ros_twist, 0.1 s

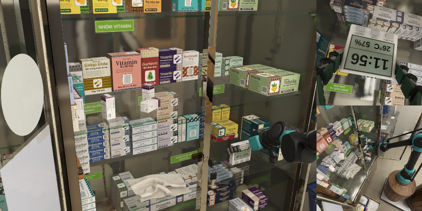R 852 -190 74, 81 2 -59, -2 100 0, 97. Camera -4 597 654, 85 -40 -33, -43 -90 0

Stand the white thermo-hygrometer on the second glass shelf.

twist: {linear: {x: 0.000, y: 0.000, z: 0.000}, angular: {x: 0.00, y: 0.00, z: 0.00}}
gripper: {position: 0.090}
